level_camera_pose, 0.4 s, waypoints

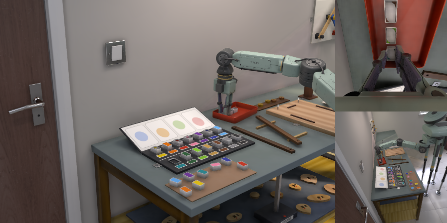R 245 663 1821, 0 100 0, 74 0 -67, 21. Base. Camera 685, 0 34 94, 100 1 0
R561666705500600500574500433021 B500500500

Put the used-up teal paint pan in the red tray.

R561666705500600500574500433036
